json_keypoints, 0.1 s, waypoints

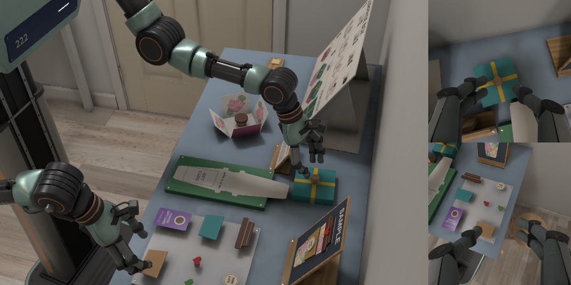R 440 -237 933, 41 24 -88, 50 -87 0, 59, tips 0 -39 146, 12 37 147, -12 37 147. L 668 188 848, 40 -5 -91, -13 -99 0, 40, tips 0 29 145, 12 -28 146, -12 -28 146. Base. Camera 873 -691 1795, -34 63 -69, 91 42 -6
{"right": {"points": [391.4, -265.0, 1038.8, 420.4, -202.6, 932.9, 459.8, -270.7, 932.8], "thumb": [0.0, -38.7, 145.6], "index": [11.5, 37.1, 146.6], "middle": [-11.5, 37.1, 146.6]}, "left": {"points": [620.0, 194.6, 957.3, 664.3, 158.5, 847.6, 671.9, 218.2, 847.6], "thumb": [0.0, 29.4, 145.4], "index": [11.5, -28.1, 146.5], "middle": [-11.5, -27.9, 146.3]}, "base": [0.0, 0.0, 0.000]}

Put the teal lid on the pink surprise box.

{"right": {"points": [391.3, -265.3, 1038.6, 420.4, -202.8, 932.8, 460.0, -270.7, 932.8], "thumb": [0.0, -38.3, 145.6], "index": [11.5, 37.4, 146.6], "middle": [-11.5, 37.4, 146.6]}, "left": {"points": [627.5, 194.9, 938.4, 671.6, 158.7, 828.6, 679.3, 218.5, 828.6], "thumb": [0.0, 29.3, 146.1], "index": [11.5, -28.5, 146.3], "middle": [-11.5, -28.2, 146.2]}}
